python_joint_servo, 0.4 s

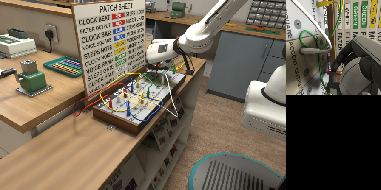R joints -21 12 135 -124 41 74, 595 42 64, 30 -64 -71, 91 42 1, 0, tips 24 52 155, 26 76 158, 9 64 89, -15 61 80, -31 59 72. Torso joints 459. Base. Camera 245 830 421, 40 -76 -51, -87 -50 6
arm.servo_j([-0.374, 0.209, 2.358, -2.171, 0.710, 1.294])
arm.gripper.move(0.000)
arm.move_thumb(0.024, 0.052, 0.155)
arm.move_index(0.026, 0.076, 0.158)
arm.move_middle(0.009, 0.064, 0.089)
arm.move_ring(-0.015, 0.061, 0.080)
arm.move_little(-0.031, 0.059, 0.072)
torso.move(0.459)
base.move(0.000, 0.000, 0.000)

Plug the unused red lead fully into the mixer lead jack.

arm.servo_j([-0.375, 0.230, 2.363, -2.206, 0.723, 1.330])
arm.move_thumb(0.026, 0.070, 0.146)
arm.move_index(0.030, 0.058, 0.147)
arm.move_middle(0.009, 0.064, 0.090)
arm.move_ring(-0.015, 0.062, 0.079)
arm.move_little(-0.030, 0.059, 0.072)
